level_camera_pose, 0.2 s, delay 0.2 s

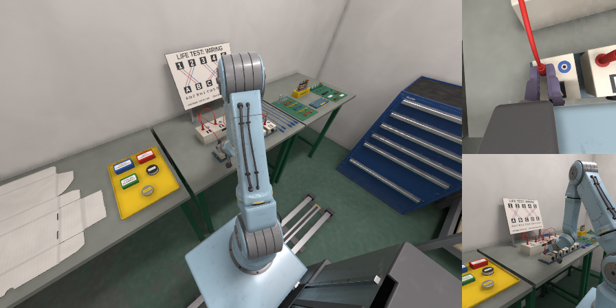R -67 583 575, -47 63 62, 80 2 59, 11. Base. Camera 1497, 0 74 67, 100 0 0
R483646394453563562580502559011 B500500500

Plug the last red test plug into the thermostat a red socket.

R483646394453563562580502559026
